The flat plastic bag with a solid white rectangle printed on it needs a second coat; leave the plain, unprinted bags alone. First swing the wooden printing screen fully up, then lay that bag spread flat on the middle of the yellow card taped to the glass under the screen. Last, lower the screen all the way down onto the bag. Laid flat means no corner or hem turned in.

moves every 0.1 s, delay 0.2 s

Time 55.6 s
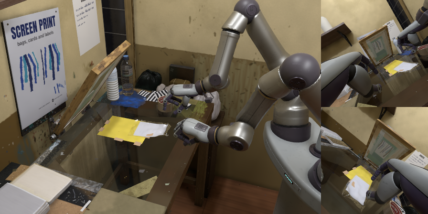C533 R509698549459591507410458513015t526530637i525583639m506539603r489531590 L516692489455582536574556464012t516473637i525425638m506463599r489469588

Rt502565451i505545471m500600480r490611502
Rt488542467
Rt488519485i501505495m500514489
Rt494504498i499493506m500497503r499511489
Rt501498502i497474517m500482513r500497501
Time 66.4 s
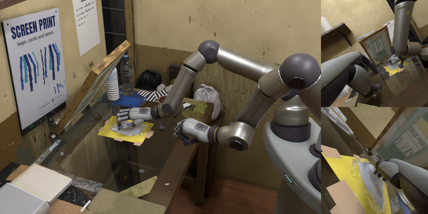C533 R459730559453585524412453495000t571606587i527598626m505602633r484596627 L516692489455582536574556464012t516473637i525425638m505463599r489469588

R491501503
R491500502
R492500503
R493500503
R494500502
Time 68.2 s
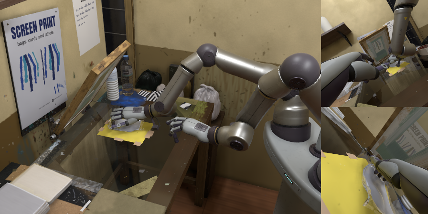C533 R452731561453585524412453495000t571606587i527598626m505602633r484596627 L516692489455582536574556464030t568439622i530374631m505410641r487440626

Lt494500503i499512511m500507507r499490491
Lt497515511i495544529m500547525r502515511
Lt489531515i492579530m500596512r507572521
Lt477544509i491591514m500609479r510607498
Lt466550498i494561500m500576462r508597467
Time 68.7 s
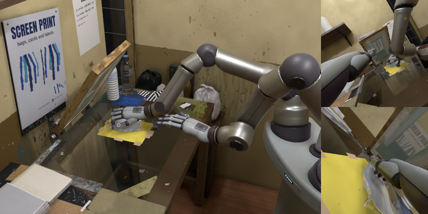C533 R452731561453585524412453495000t571606587i527598626m505602633r484596627 L516692489455582536574556464020t562391587i531359623m505350629r479348615

Lm500531472
Lt484518494m500507491
Lt489505493i500497501m500505492r500505490
R500499500 L499501501t491503493r500504491
R500496500 L494503506500501501500t492503496i500496501
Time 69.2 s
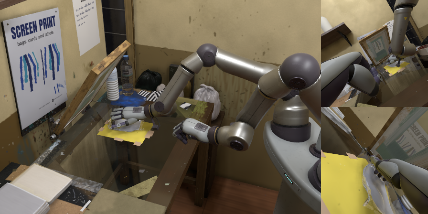C533 R452731561453585524412453495000t571606587i527598626m506602633r484596627 L516692489455582536574556464000t533447595i522455634m506460606r489466597

R501493500 L487505512500502501500t498502498i500501500
R501489500 L480508518500502502500t499501499i500499501
R501486500 L476511523500503502500i500499500
R501486500499498499500 L474512525499503502500
R501485500498495499500 L474511525499503503500
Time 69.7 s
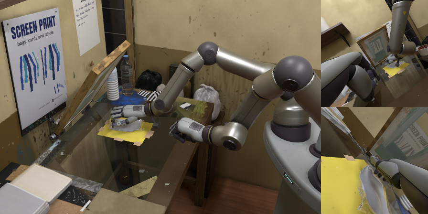C533 R453727561453585524412453495000t571606587i527598626m505602633r484596627 L511694493455581537572558462000t524452589i522449637m505464599r489470589

R500484501497491500500 L473512526500503503500
R498484502495488500500 L473512525500503503500
R497485503494486499500 L472512526500503503500
R497485503493484499500 L473511526500503503500
R497485504493483500500 L473512526499503503500
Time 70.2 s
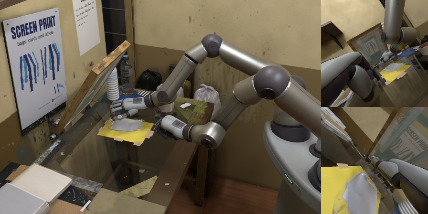C533 R453720560452586516413453488000t571606587i527598626m506602633r484596627 L497700506454580539568560457000t524452588i522448637m505464599r489470588

R497485503492483500500 L473512526499503503500
R497485502492483499500 L473511525500503503500
R498485502493484499500 L475510524500503503500
R498488502494487500500 L479509519500502503500
R499492501494490500500 L484507515500502502500
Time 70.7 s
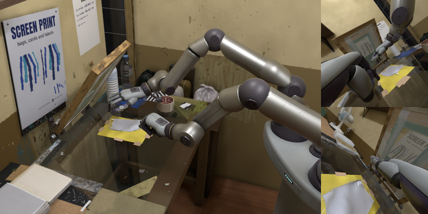C533 R451711561453588489419452466000t571606587i527598626m506602633r484596627 L481707522452578541561563452000t524452588i522448637m505464599r489470588

R500497500496494500500 L491503508
R500499500
L500500500
hold
L500500500
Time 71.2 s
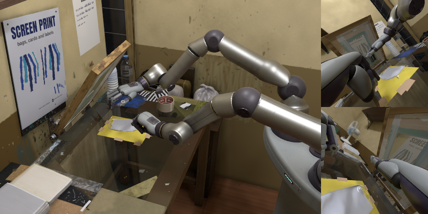C533 R451707561456587476424450457000t571606587i527598626m506602633r484596627 L474710529452577542558564450000t524452588i522448637m506464599r489470588

Rt499501500i501510501m500505501r500501500
Rt497504498i503529500m500523501r499508501
Rt494505497i504544493m500544495r497533500
Rt492507496i505544483m500551486r495551489
Rt492505497i503529483m500540481r495551479
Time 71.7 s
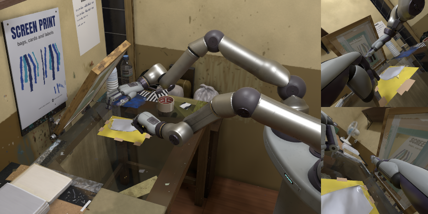C533 R451707562456586475425450458000t570607587i528610627m506610635r484598628 L474710529452577542558564450000t524452588i522448637m505464599r489470588

Rt496503498m500523484r497529483
Rt497501500i501506494m500508492
Rt499499501i499493508m500494505r500502498
Rt500485509i495460528m500454525r502478516
Rt493469514i492423532m500402515r507425524
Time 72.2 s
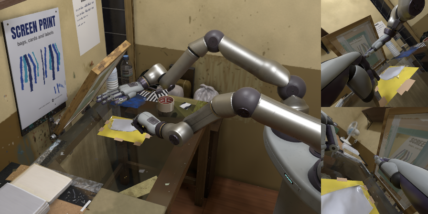C533 R451707561456586475425450458031t561614583i533655609m506667615r478657611 L474710529452577542558564450000t524452588i522448637m505464599r489470588

Rt480456510i491412517m500388482r510392498
Rt466450497i494440502m500419460r508403466
Rt473464492m500465466
Rt485480494i499491498
Rt494496496i500496499m500497494r500495490
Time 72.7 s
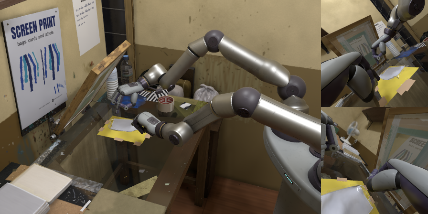C533 R451707561456587476425450458000t536562595i523559639m506542608r489541608 L474710529452577542558564450000t524452588i522448637m506464599r489470588

Rt498498499i500495499r500497492 Li500499500
Rt497498499 Lt505495503i502482504m500498506r500499501
Rt498498499 Lt521478509i505446503m500471533r500492518
Lt532462507i508416486m500415540r496445546
Ri500499500 Lt532453498i509417467m500385513r492400536
